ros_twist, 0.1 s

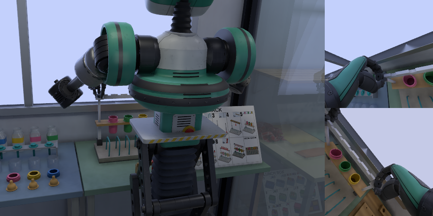R 571 -126 290, 0 -1 -100, 93 35 -1, 19, tips 13 32 124, 24 65 125, 6 66 125, -10 40 61, -21 39 56. L 569 172 289, 0 -1 -100, -94 -35 1, 19, tips 15 -30 124, 23 -62 125, 6 -67 125, -10 -40 62, -21 -39 56. Base. Camera -945 391 724, 89 -33 -31, -32 -94 6

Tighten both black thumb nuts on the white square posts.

right_twist: {linear: {x: 0.000, y: 0.000, z: 0.000}, angular: {x: 0.00, y: 0.00, z: 0.00}}
right_gripper: {position: 0.004}
right_thumb: {thumb_x: 0.006, thumb_y: -0.018, thumb_z: 0.010}
right_index: {index_x: 0.000, index_y: 0.000, index_z: 0.000}
right_middle: {middle_x: 0.000, middle_y: 0.009, middle_z: 0.010}
right_ring: {ring_x: 0.000, ring_y: 0.000, ring_z: -0.010}
right_little: {little_x: 0.000, little_y: 0.000, little_z: 0.000}
left_twist: {linear: {x: -0.001, y: 0.004, z: -0.008}, angular: {x: 0.01, y: -0.02, z: -0.03}}
left_gripper: {position: 0.004}
left_thumb: {thumb_x: 0.000, thumb_y: 0.000, thumb_z: 0.000}
left_index: {index_x: 0.000, index_y: 0.000, index_z: 0.000}
left_middle: {middle_x: 0.000, middle_y: 0.000, middle_z: 0.000}
left_ring: {ring_x: 0.000, ring_y: 0.000, ring_z: 0.000}
left_little: {little_x: -0.005, little_y: 0.009, little_z: -0.010}
cmd_vel: {linear: {x: 0.000, y: 0.000}, angular: {z: 0.00}}
